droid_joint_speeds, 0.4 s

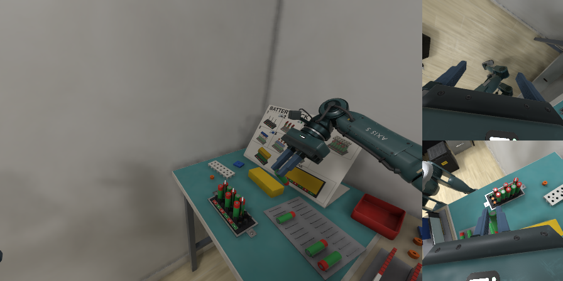R joints 88 22 -68 55 -61 101 -79, 533 -73 180, -34 58 -74, 86 51 0, 17. L joints 82 135 -66 135 -73 99 -118, 141 469 140, 0 0 -100, 87 -50 0, 110. Torso joints 285. Base. Head 14 25. Camera 119 22 447, 88 22 -42, 24 -97 0

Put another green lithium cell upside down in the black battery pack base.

[-0.31, 0.00, 0.23, 0.07, 0.37, -0.16, 0.02, 0.92, 0.00, 0.00, 0.00, 0.00, 0.00, 0.00, 0.00, 0.00, 0.000, 0.000, 0.000, 0.000, 0.00, 0.00]
